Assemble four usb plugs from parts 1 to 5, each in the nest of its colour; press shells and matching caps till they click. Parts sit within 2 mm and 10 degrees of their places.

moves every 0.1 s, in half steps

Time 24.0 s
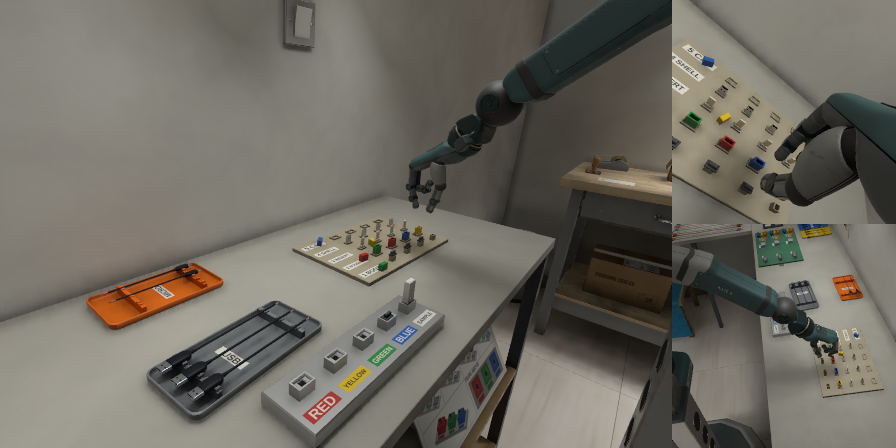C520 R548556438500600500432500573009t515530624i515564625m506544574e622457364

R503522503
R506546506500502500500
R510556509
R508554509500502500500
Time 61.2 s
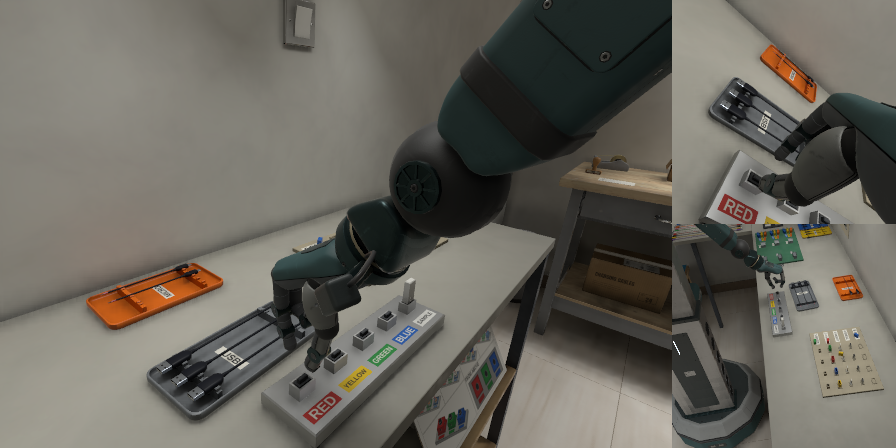C520 R494562331495600503431495573010t515529625i516564626m507543574e563450267

R459450529499496497500
R437470545499496497500
R424488554497496497500
R422496553499494497500
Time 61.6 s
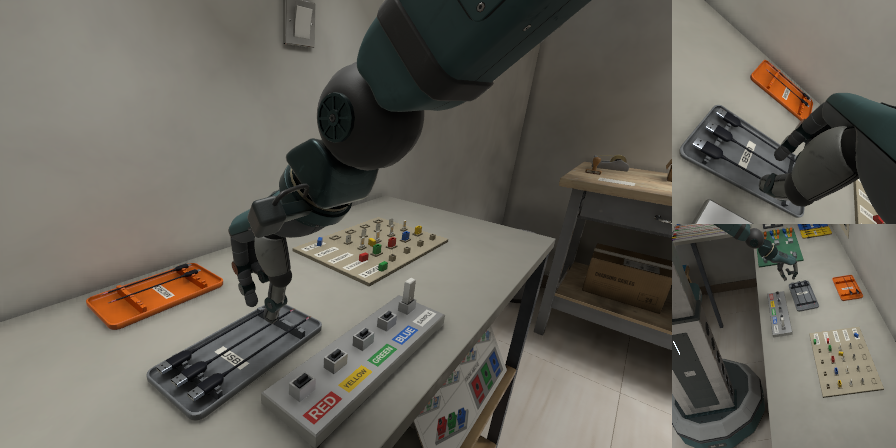C520 R483556339498600501429498571010t515529625i516564626m507543574e558452271

R425500552499494497500
R430502549499496497500
R441502542
R454500532500498500500
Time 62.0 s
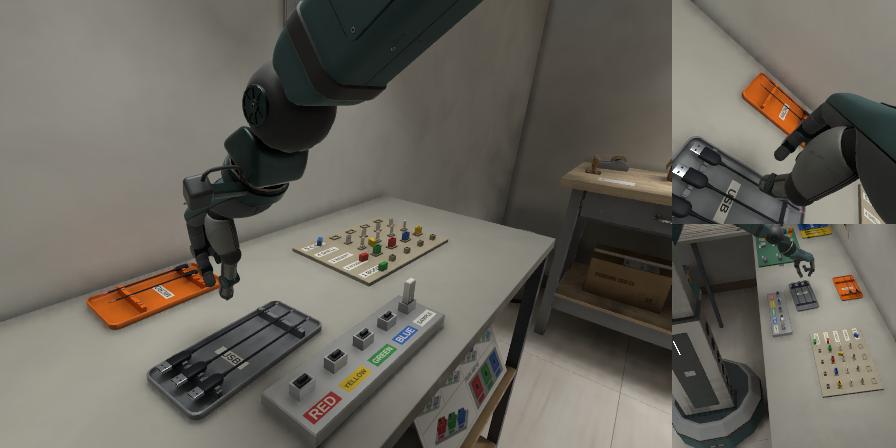C520 R467556350500600500427500569010t515529625i516564626m507543574e547459281

R476498516
hold
R500500500
R500500500
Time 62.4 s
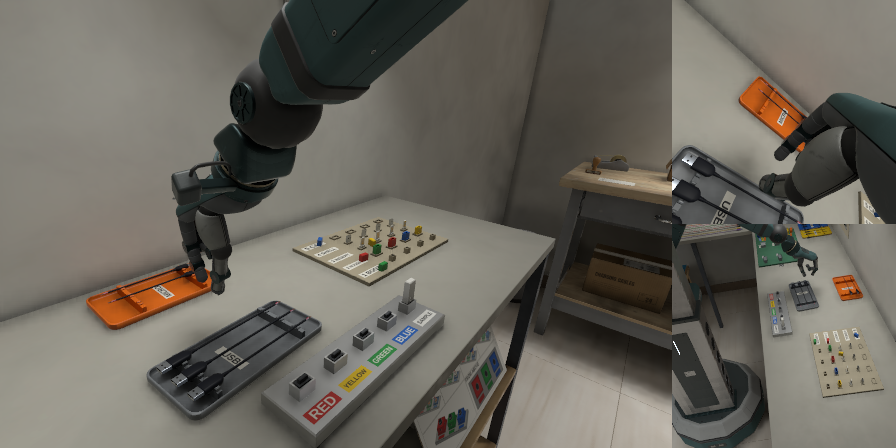C520 R465556352500600500427500568010t515529625i516564626m507543574e545461282

hold
B495500500
B487500500
B478500500
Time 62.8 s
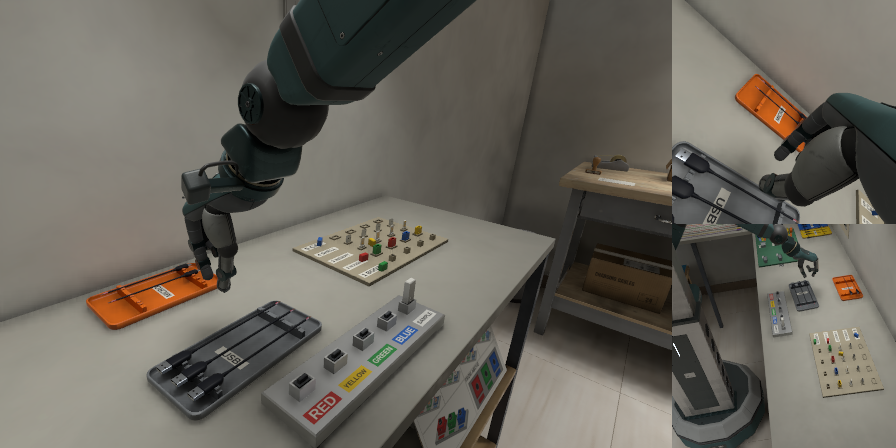C520 R467556355500600500427500568010t515529625i516564626m507543574e546461284

B469500499
B461500499
B454500499
B447500498
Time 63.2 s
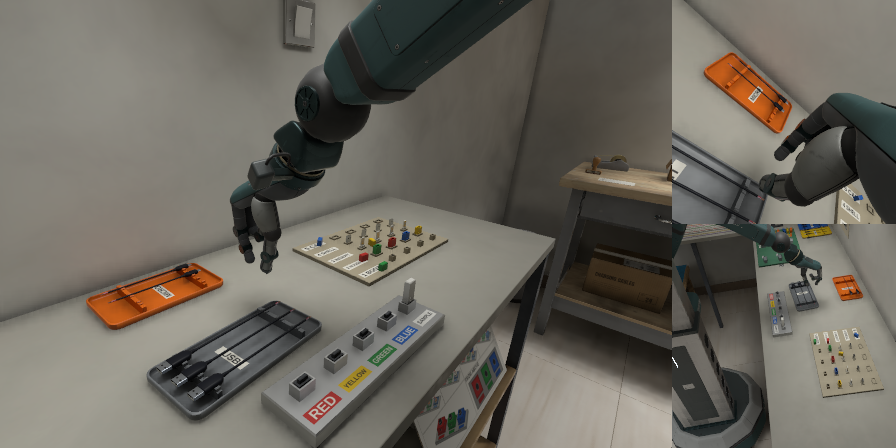C520 R476556366500600500427500568010t515529625i516564626m507543574e556461297

B441500498
B436500498
B433500498
B431500498
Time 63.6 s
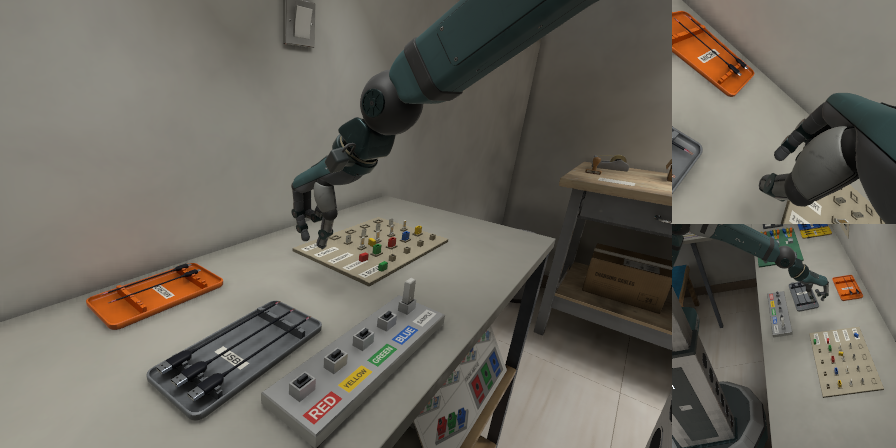C520 R497556391500600500427500569010t515529625i516564626m507543574e574461318

B430500499
B430500499
B432500498
B435500498
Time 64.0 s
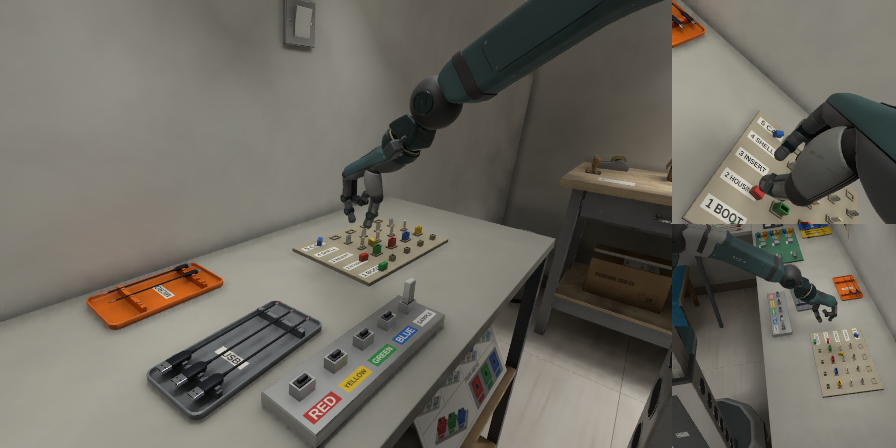C520 R516556415500600500428500569010t515529625i516564626m507543574e593461341

B438500498
B442500499
B449500499
B456500499
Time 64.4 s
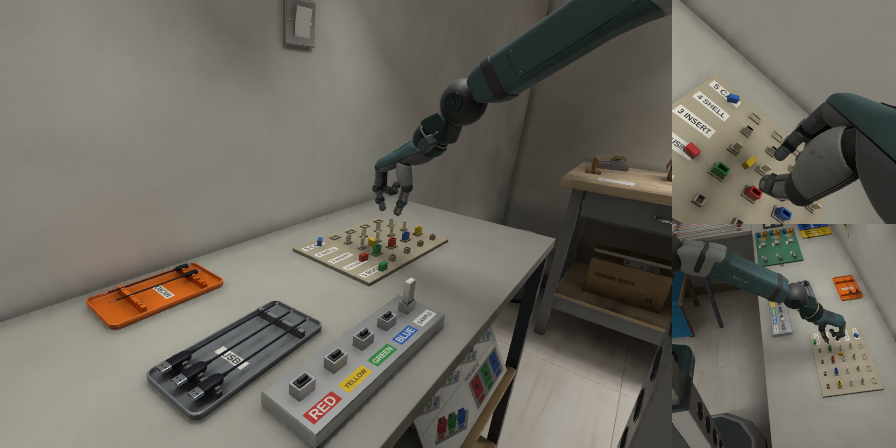C520 R532556433500600500428500569010t515529625i516564626m507543574e609461361

B464500499
B472500499
B480500499
B489500500
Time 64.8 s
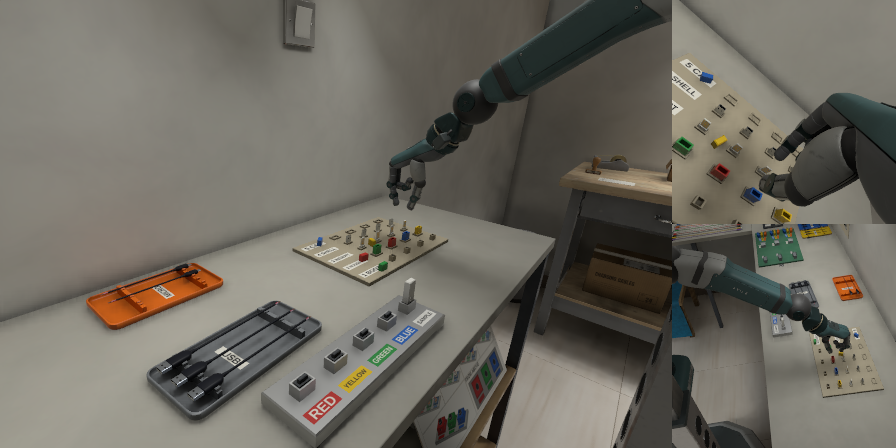C520 R539556442500600500428500570010t515529625i516564626m507543574e617461371

hold
hold
hold
hold
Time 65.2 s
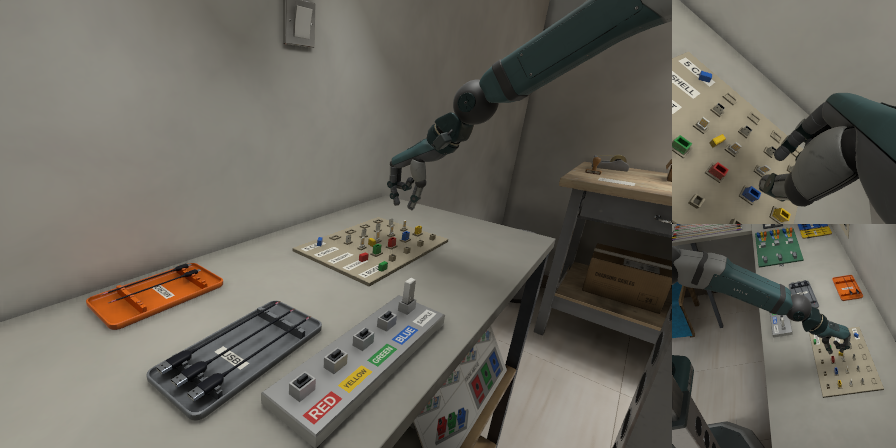C520 R539556442500600500428500570010t515529625i516564626m507543574e618461372

R506522506500502500500
R513546512500504500500
R518558516500504500500
R518556516500504500500
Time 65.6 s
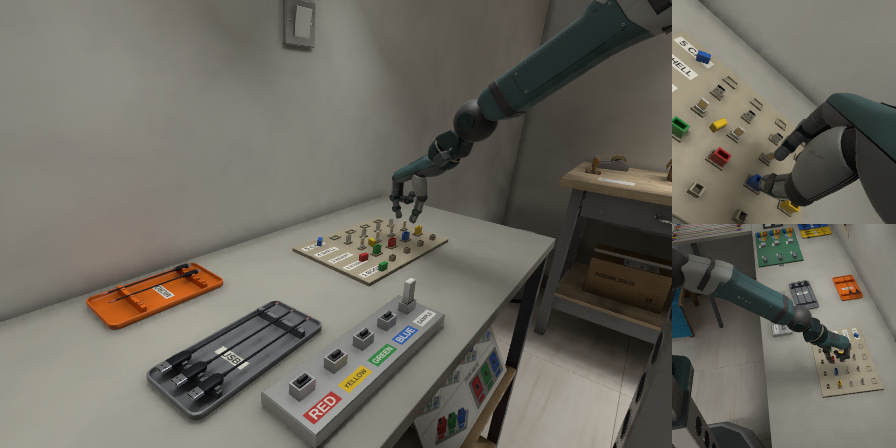C520 R542566445500600500430500571010t515529625i516564626m507543574e616463375

R512548510
R505542504
R502532501
R502522501
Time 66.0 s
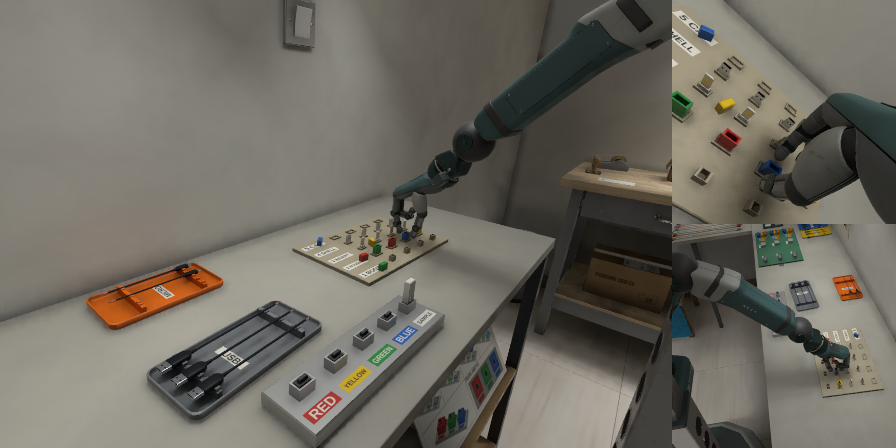C520 R543574446500600500430500572010t515529625i516564626m507543574e614466378

R502510501
R500504500
hold
hold
Rt500507500i500493500
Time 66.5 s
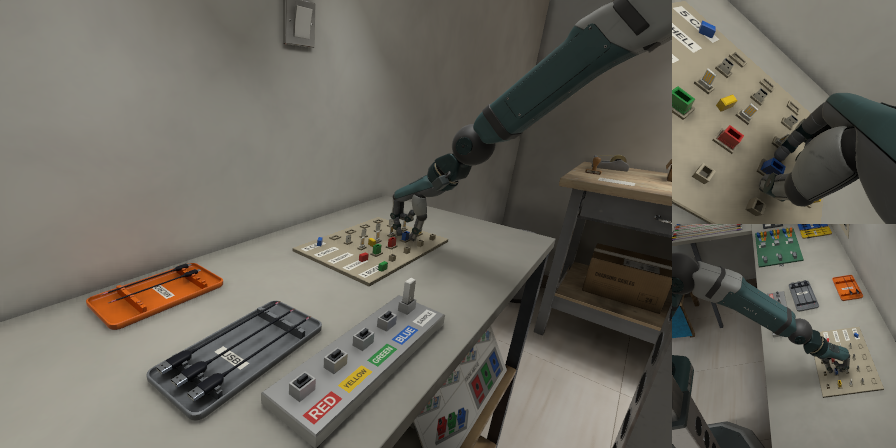C520 R543575446500600500430500572010t515529625i516564626m507543574e613467379

hold
hold
Rt500506498i501494498m500500499
Rt500502500i500499500m499500500
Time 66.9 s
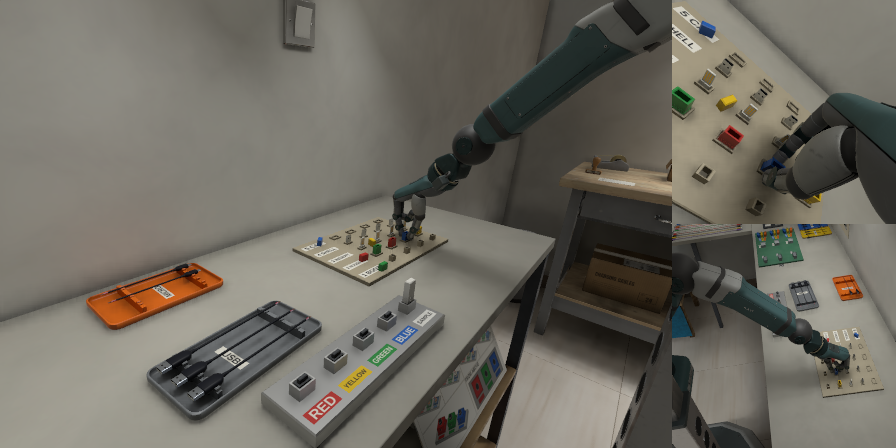C520 R543575446500600500430500572000t515536625i516557626m507543574e613467379

Rt500501500
hold
R500498500i500499499
Rm501500500
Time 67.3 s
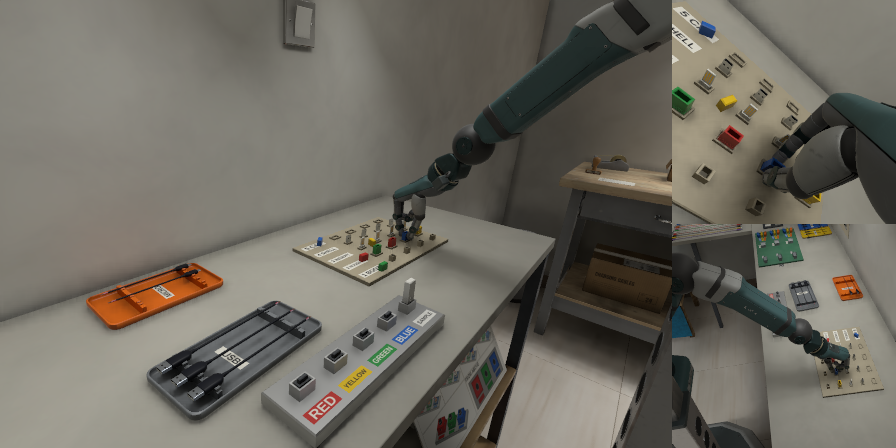C520 R543575446500600500430500572000t515536625i516558626m506543574e613467379

R500494500
R500486500
R500470500t499502499i500499500
R503454499
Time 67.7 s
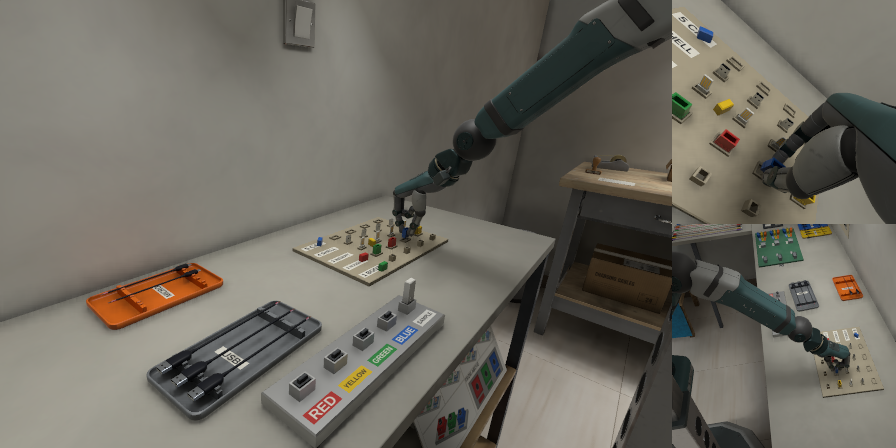C520 R543572446500600500430500572000t515536625i516558625m507544574e614465377

R509438492i500498500
R517430480
R532442460502500501500
R548462442501498503500t501501500
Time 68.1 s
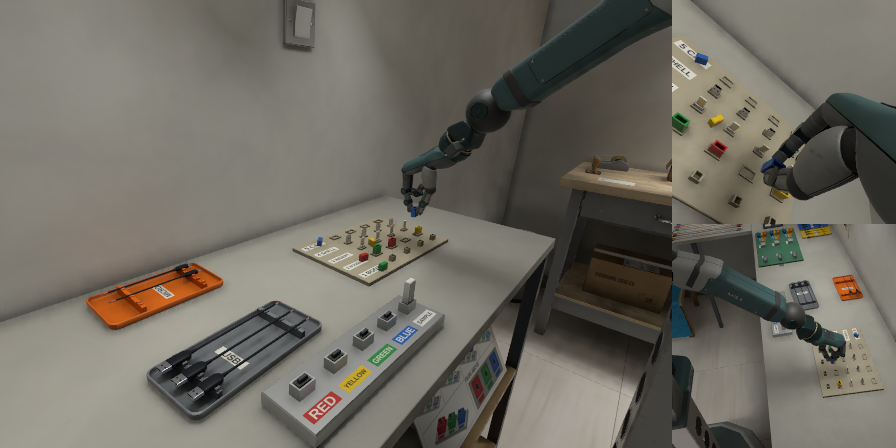C520 R547558441499600501430499572000t514536624i516558626m507543574e622458370

R555482431i501498499
R558494428500498500500
R556500430500498500500t500502499i500498499
R553500433500498500500i500498499
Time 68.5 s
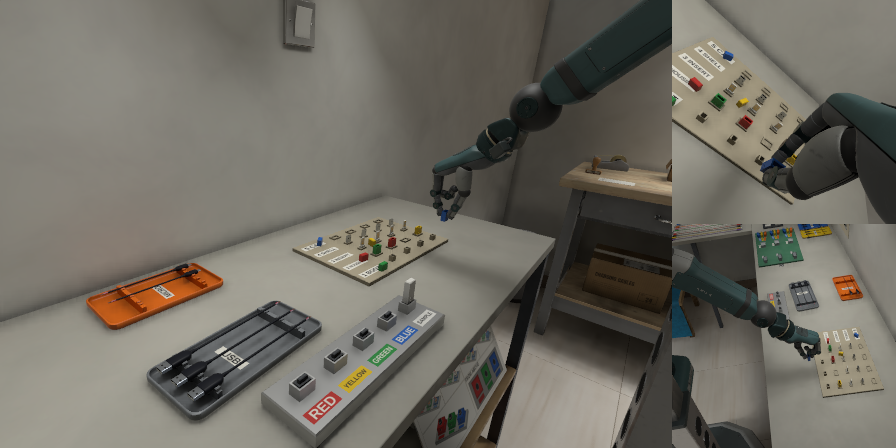C520 R559556426498600502429497571000t515536624i516557625m507543574e633451358

R545500443500498500500
R534502458
R518502476t500503499i500497499
Rt501507498i501494498m500500497
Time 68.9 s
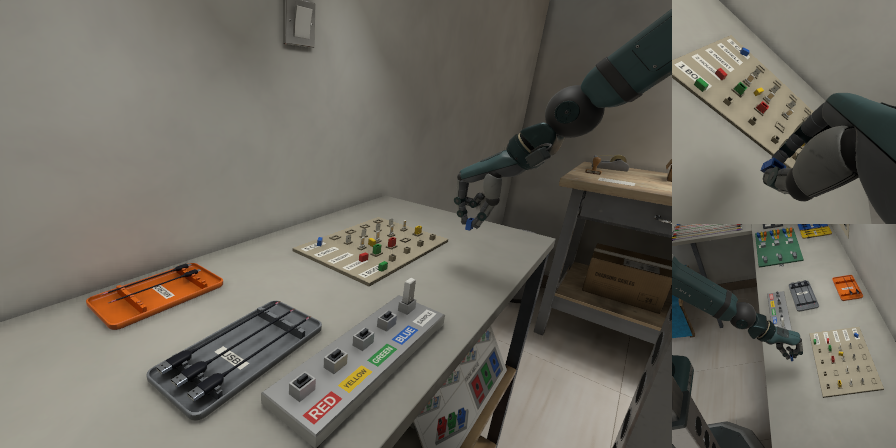C520 R566556417498600502429497570000t515536624i516557625m507543574e640449351

Rt501506498
Rm500500497
Rm500500497
Rm500500497 B506500499
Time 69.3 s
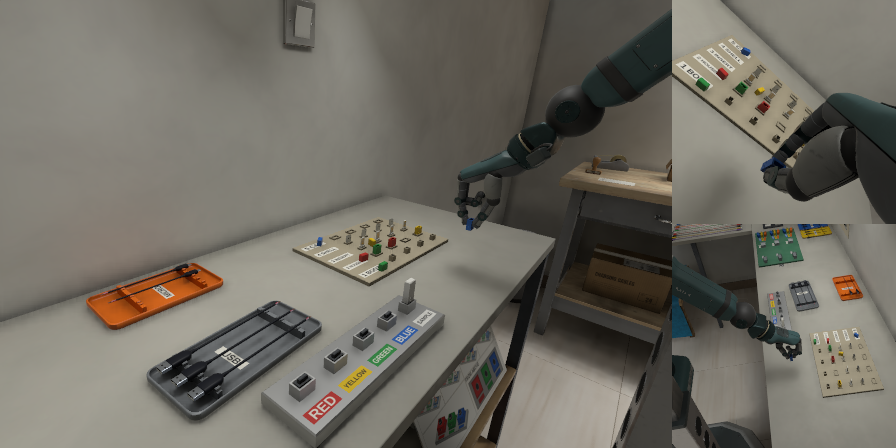C520 R566556417498600502429497570000t515537624i516557625m507544571e640449351

Rm500500497 B517500499
B530500500
Rm500500497 B541500500
B550500500
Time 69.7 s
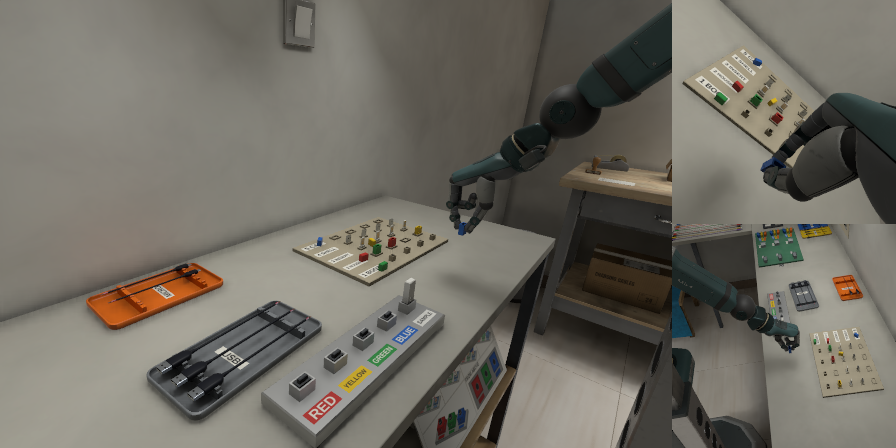C520 R559556408498600501429497570000t515537624i516557625m507544567e632449342

B557500500
Rm500501498 B562500500
B564500499
B565500499
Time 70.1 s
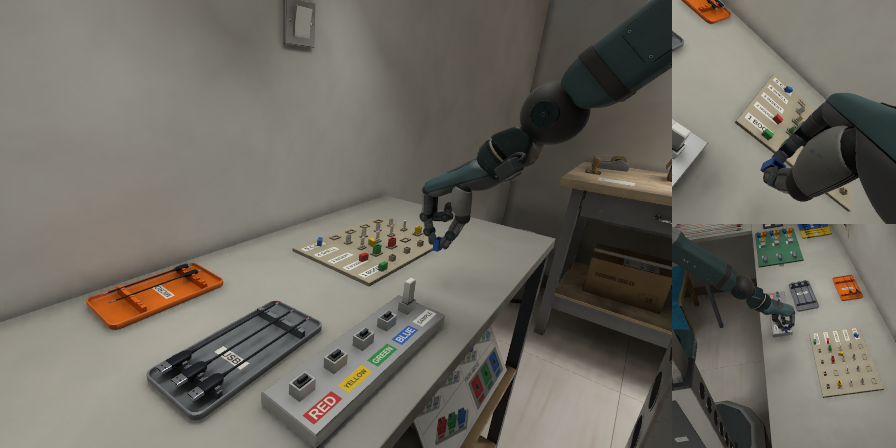C520 R542556388498600502429497570000t515537624i516557625m507545565e615449322

B563500499
B558500500
B551500500
B543500500
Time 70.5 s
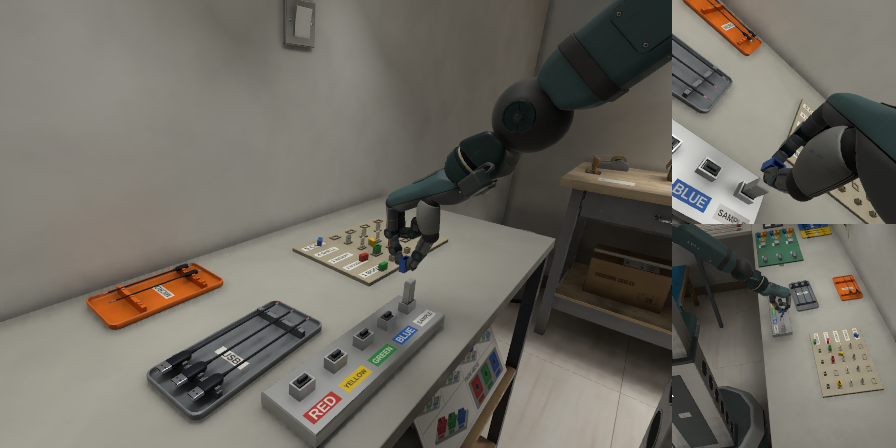C520 R526556369498600502429497570000t515537624i516557625m507545565e599449303

B532500499
B520500500
hold
hold
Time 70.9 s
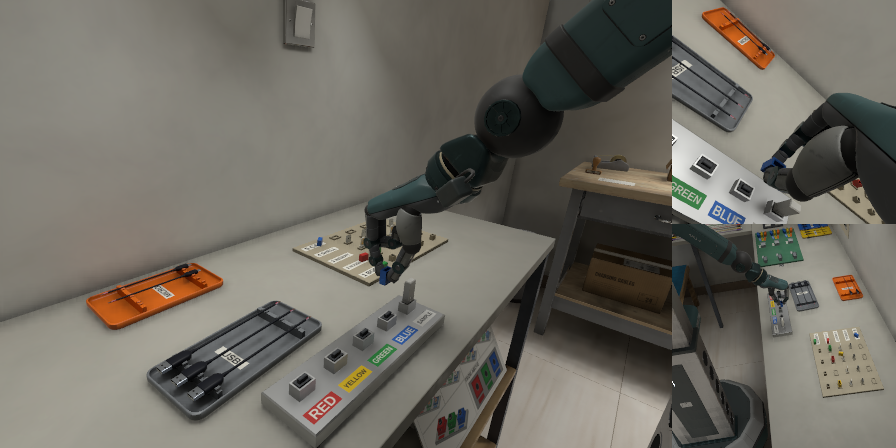C520 R520556362498600502429497570000t515537624i516557625m507545565e593449295

hold
hold
hold
hold
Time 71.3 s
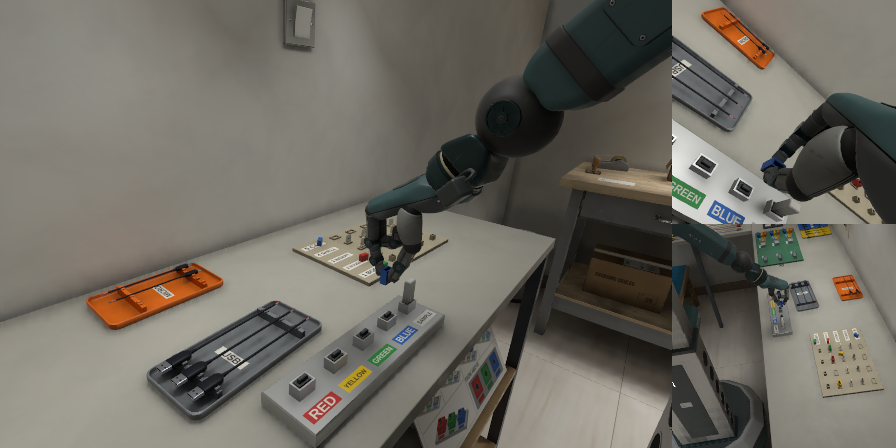C520 R520556362498600502429497570000t515537624i516557625m507545565e593449296

hold
hold
R503518499
R507536498498500499500
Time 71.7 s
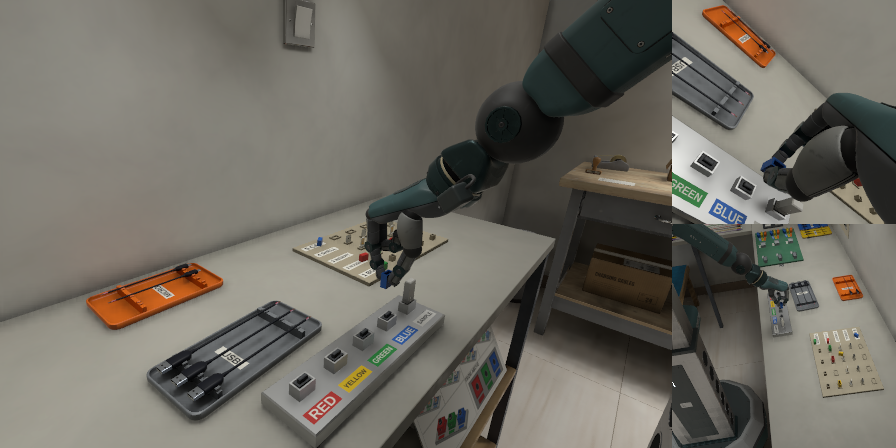C520 R520559362498600502429498570000t515537624i516557625m507545565e592449296

R508540496
R508536496498500499500
R505528497
R502522501500500500500
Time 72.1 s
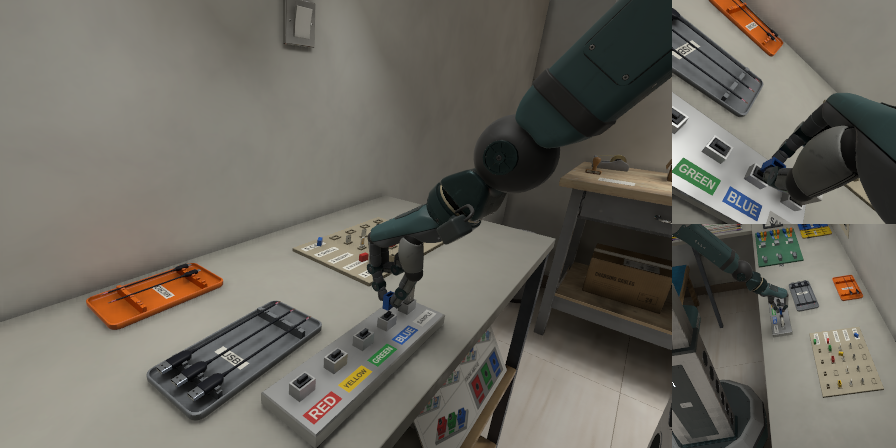C520 R522565361499600501429499571000t515537624i516557625m507545565e589450300

R500512500
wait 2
R500500500
hold
R502502501501500503500
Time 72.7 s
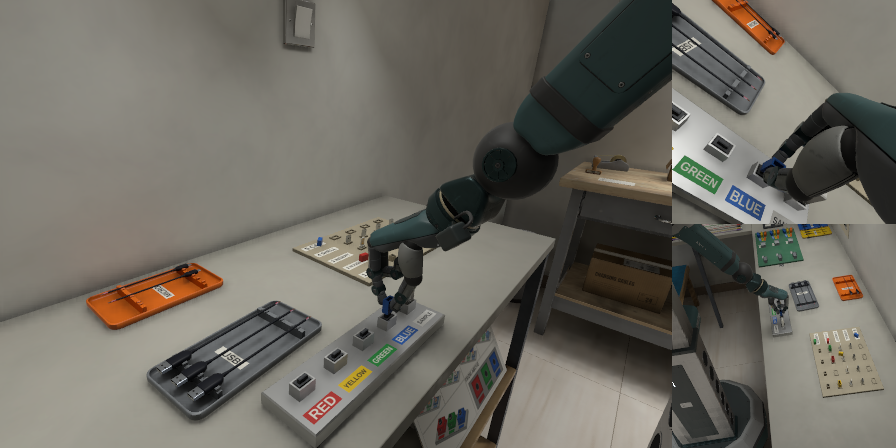C520 R522567361499600501429498571000t515537624i516557625m507545565e588450301

R502502501503502503500
R500504500
R500508500
R500508500500500500500
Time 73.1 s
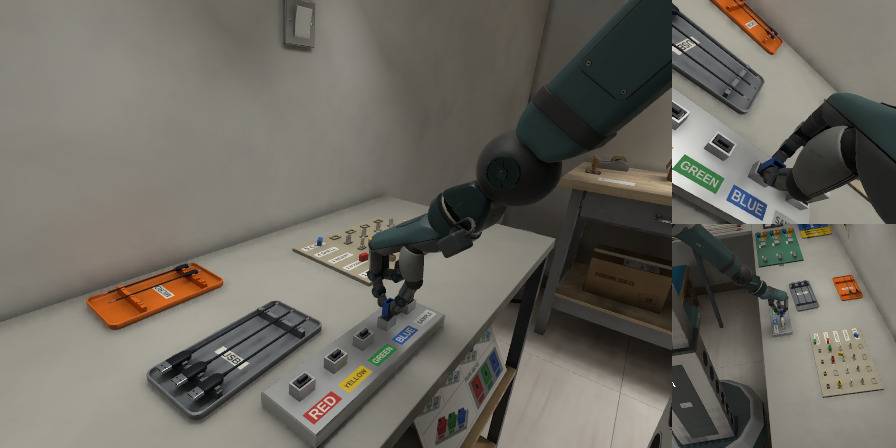C520 R522568361497600502430497571000t515537624i516557625m507545565e588451301

R500506500
R500504500
hold
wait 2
Rt500502499i500497499
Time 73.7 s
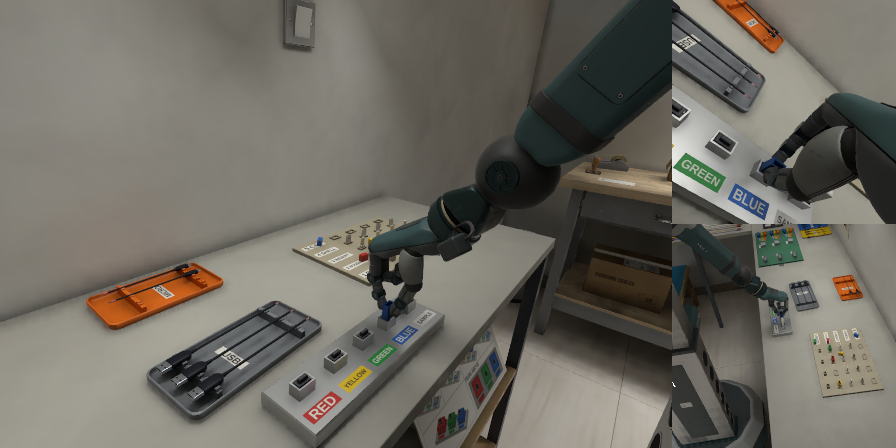C520 R522569361497600502430497571000t515537624i516557625m507545565e587451302

Rt500501500i500499500
Rt500498500i500502500
Rt500496500i500504500
Rt500496500i499504500
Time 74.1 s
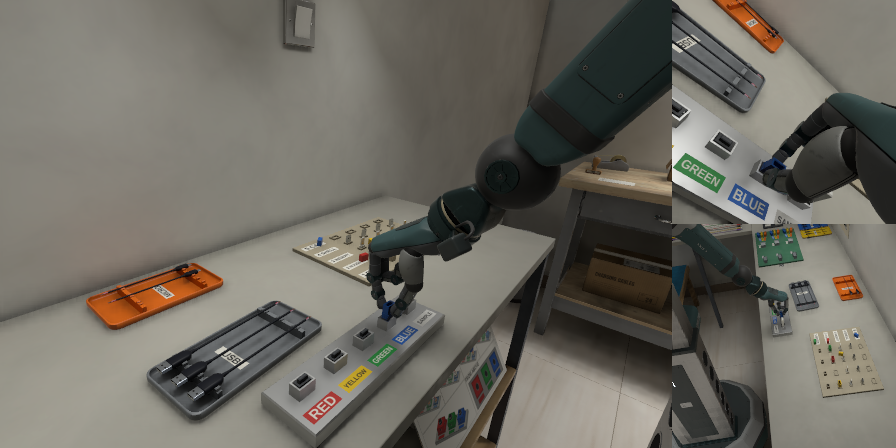C520 R522569361497600502430497571002t515534624i516559625m507545565e587451302

Ri499504500m500500501
Rt500498500m500500502
Rt500498500i500502500m500497505
R500490500i500502500m500498505
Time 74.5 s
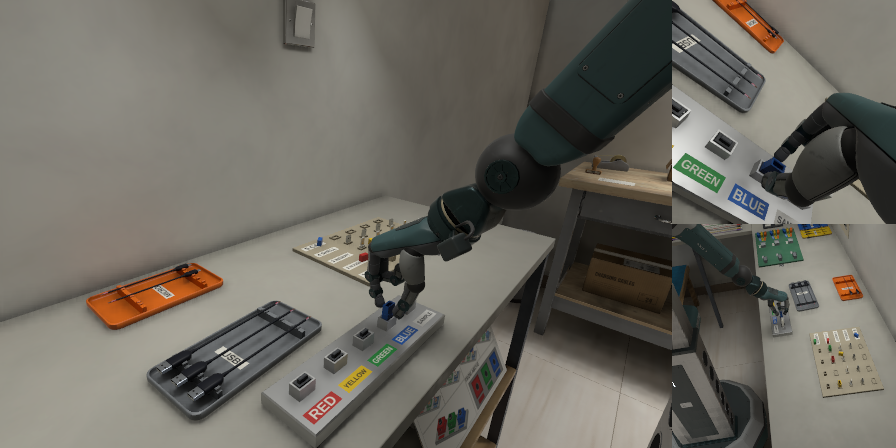C520 R522569361497600502430497571007t515532624i515562625m507545566e587451302

R500474500m499500503
R494456505m499500502
R485442514m500500502
R468448530499498497500m500499503
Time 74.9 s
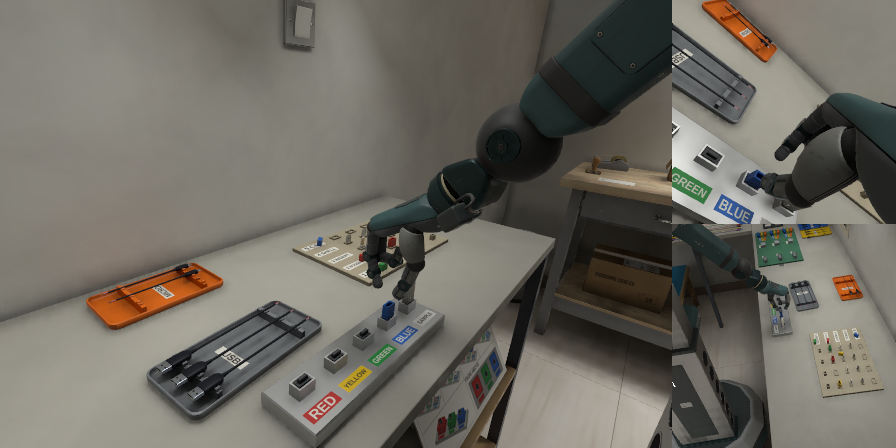C520 R520560363497600502430496571008t515530624i515564625m506543571e591449298

R445470548m500500502
R431490560m500500502
R428498563499498497500m500501502
R430498562
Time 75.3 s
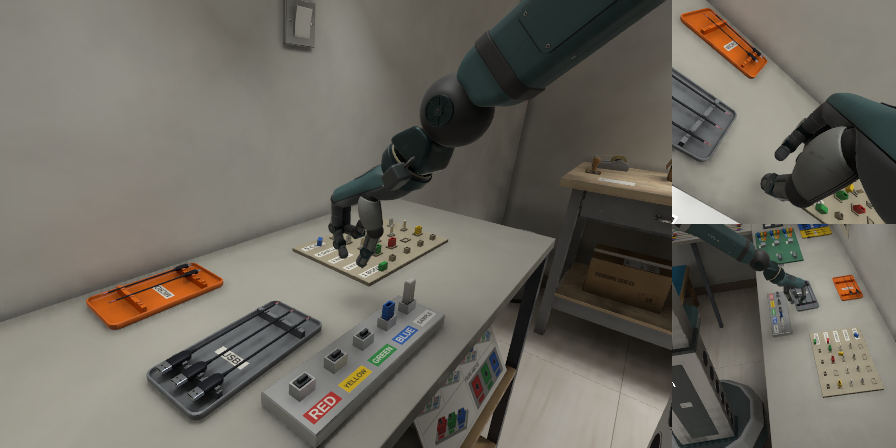C520 R507556375499600501429499570008t515530624i515564625m506543573e582453306

R431500560
R439502554500500500500
R451500543t500499500
R468500528500500500500
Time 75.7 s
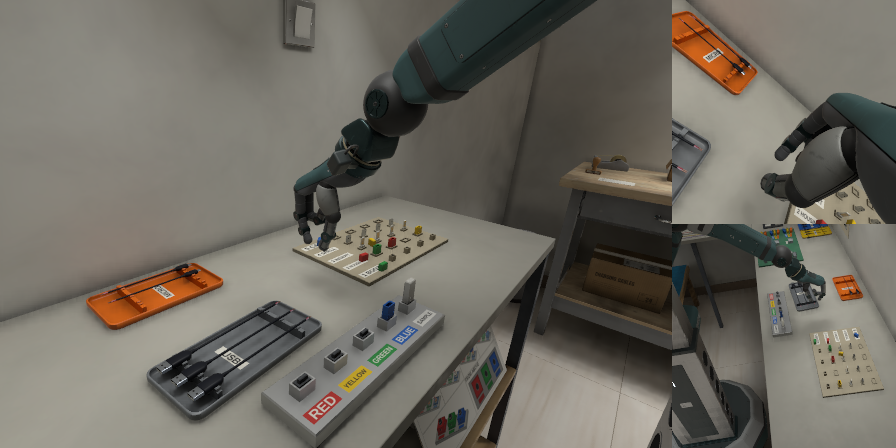C520 R494556386500600500428500570009t515530624i515564625m506543574e572460315

R486500512
hold
hold
hold
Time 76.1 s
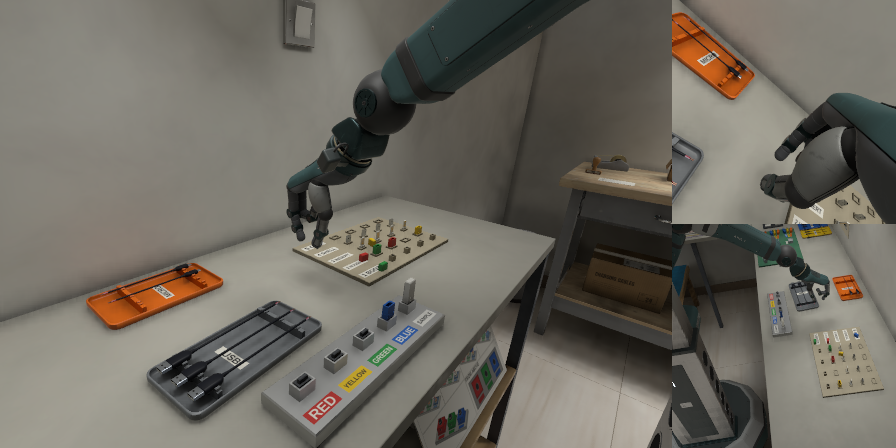C520 R492556388500600500428500570009t515529624i515564625m506543574e571461317

B496500500
B486500500
B473500499
B459500498
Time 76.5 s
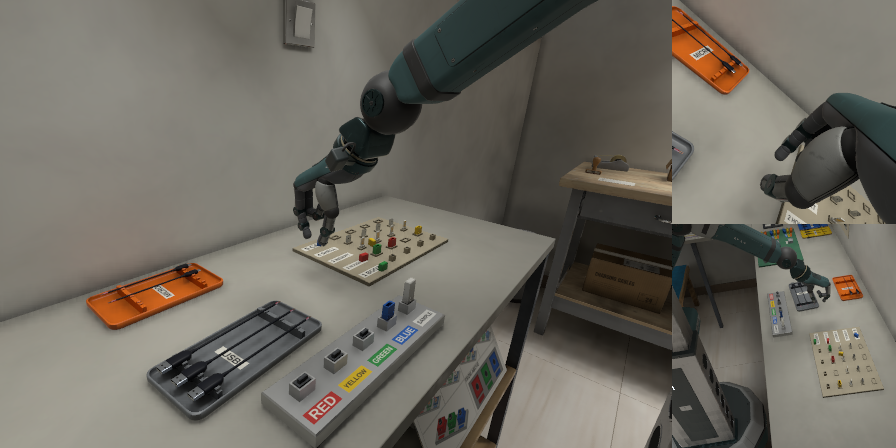C520 R496556392500600500428500570009t515529624i515564625m506543574e575461321

B448500498
B442500498
B441500498
B442500498
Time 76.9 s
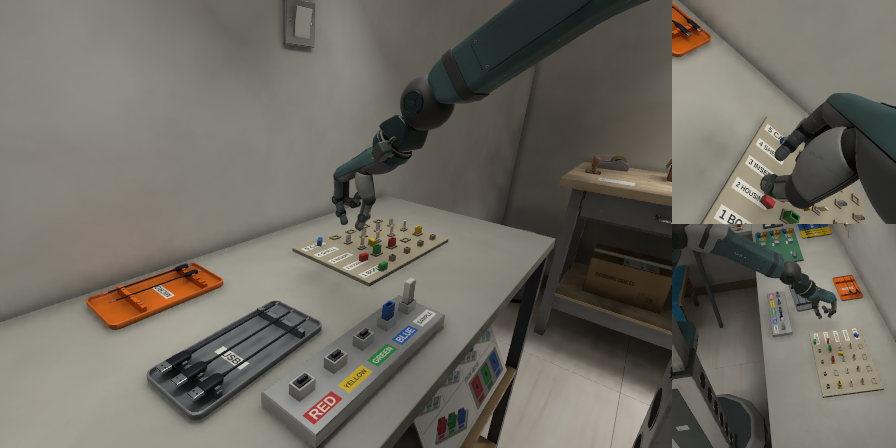C520 R512556411500600500429500570009t515529624i515564625m506543574e590461340

B448500498
B457500498
B470500499
B485500500
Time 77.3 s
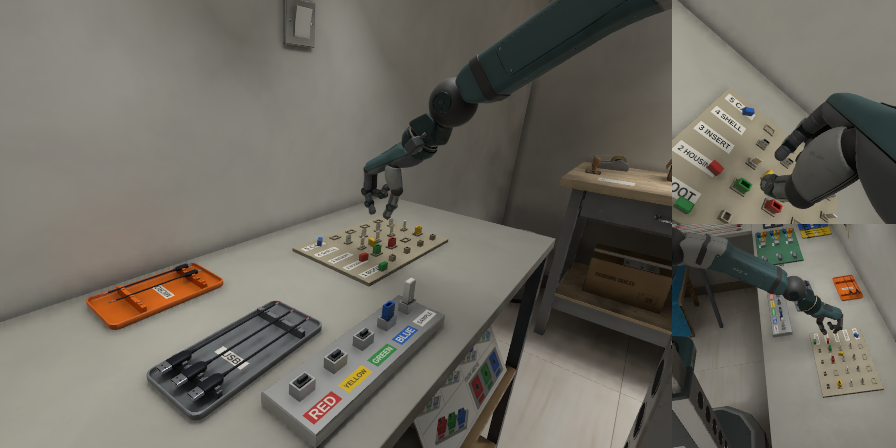C520 R525556426500600500429500570009t515529624i515564625m506543574e603461354

hold
hold
hold
hold
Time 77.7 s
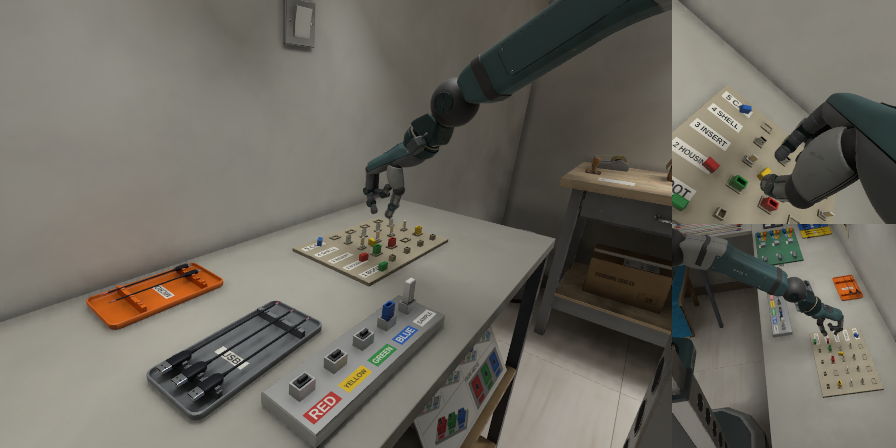C520 R525556426500600500429500570009t515529624i515564625m506543574e603461355

hold
R500504500
R499524497
R499546497
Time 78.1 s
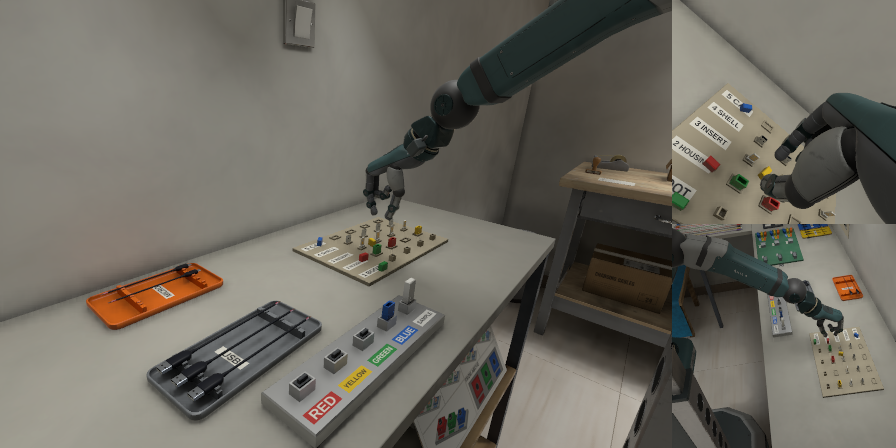C520 R525558426500600500429500570009t515529624i515564625m506543574e603461355

R497556497
R499556497500498500500
R499548497
R499540497
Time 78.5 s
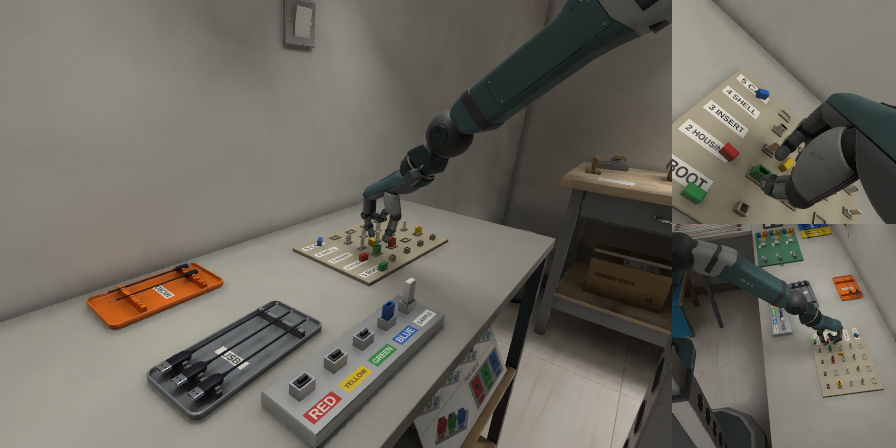C520 R525570426500600500428500570009t515529624i515564625m506543574e599465359

R500530500
R500522500
hold
R500504500
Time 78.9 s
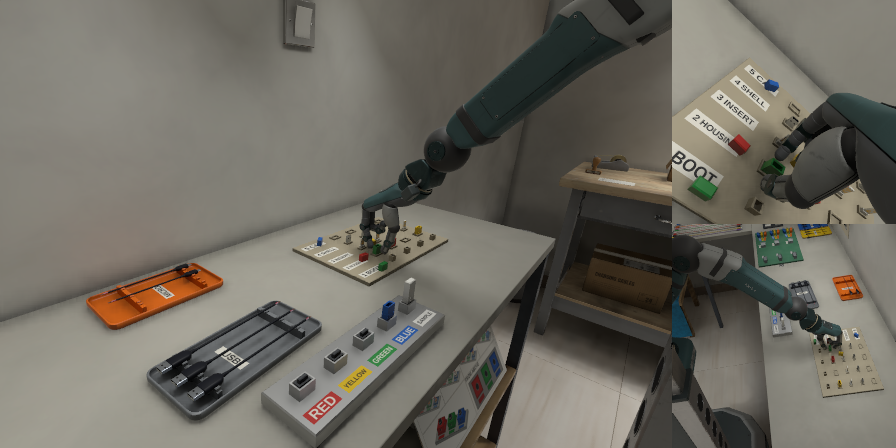C520 R525575426500600500428500570009t515529624i515564625m506543574e597467360

hold
hold
Rt500504500i500497500
hold
Ri500496500
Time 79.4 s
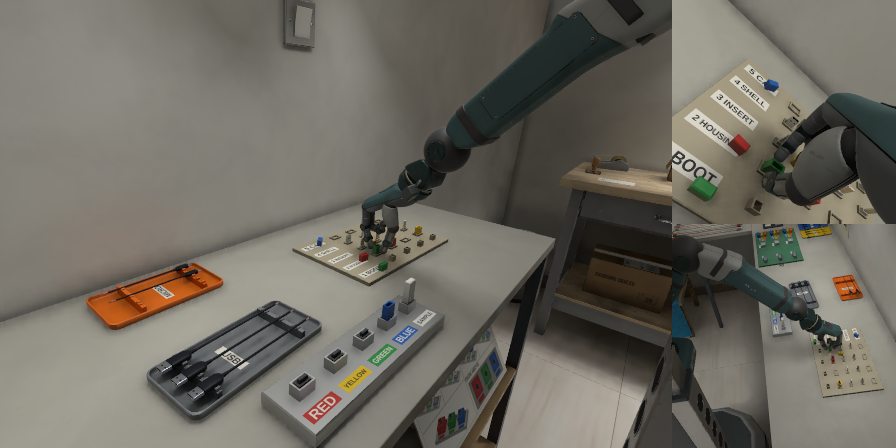C520 R525575426500600500428500570005t515533624i516562625m506543574e597467360

Rt500503500i500496500
Ri500496500
Rt500503500
Rt500501500
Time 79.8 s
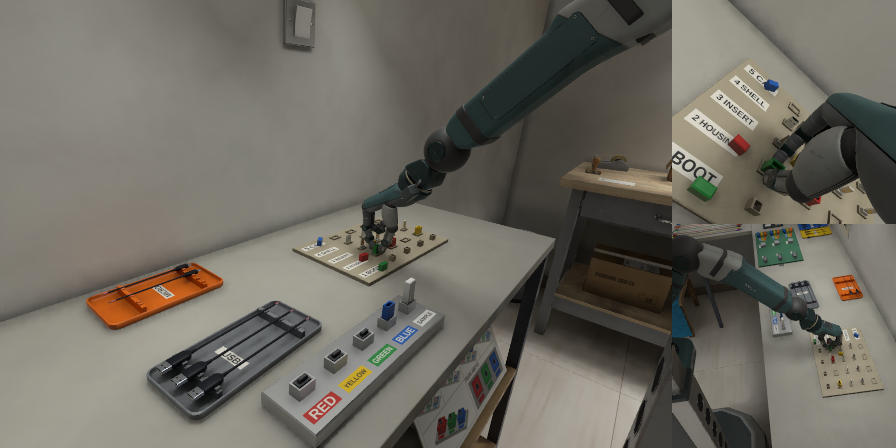C520 R525575426500600500428500570001t515535624i516558625m506543574e597467360

Rt501505499i501494498m500500497
hold
Rt501505499m500500497
Rm500500497
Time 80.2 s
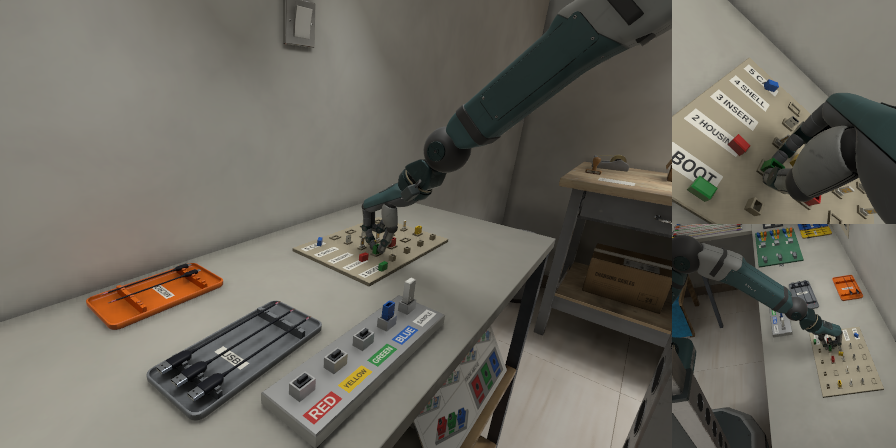C520 R525575426500600500428500570000t515536624i516556625m506543571e597467360

Rm500500497
R500498500m500500497
R500494500t500505498m500500497
R500486500
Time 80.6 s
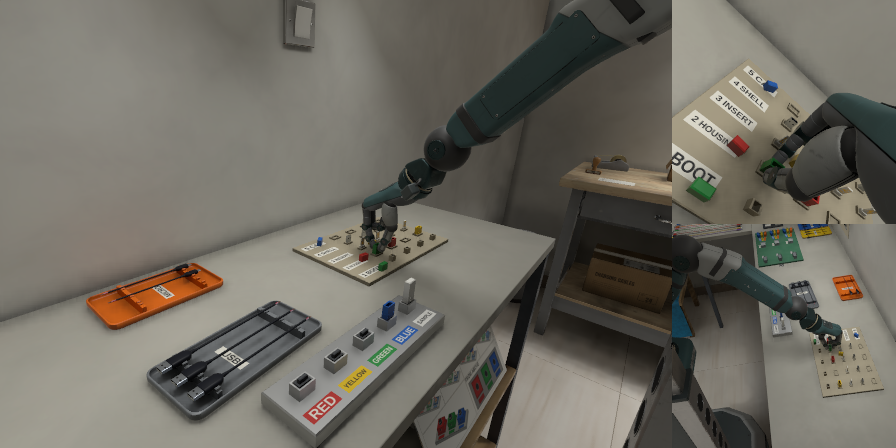C520 R525574426500600500428500570000t515536624i516556625m507544567e597467360

R500470500m500500497
R503454499500500500500
R511436491
R521428479
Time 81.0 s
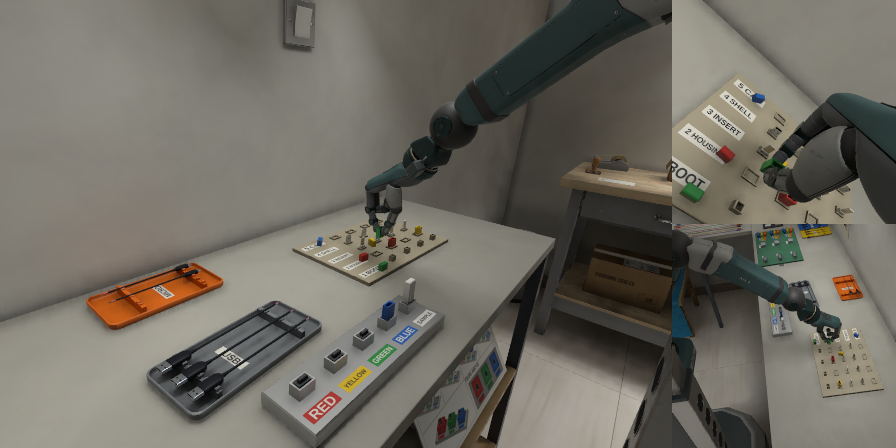C520 R526563425500600500428500570000t515536623i516556625m507544565e601463357

R539442464
R556464449502500501500
R567482441501502503500
R570494438
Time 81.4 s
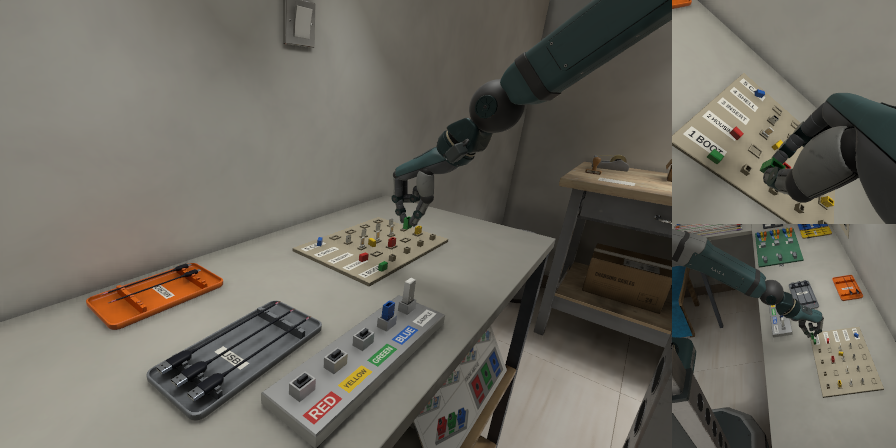C520 R538556414498600501429498570000t515536623i516556625m507544565e612454346

R567500440
R564502443500500500500
R556500450
R541500463500500500500
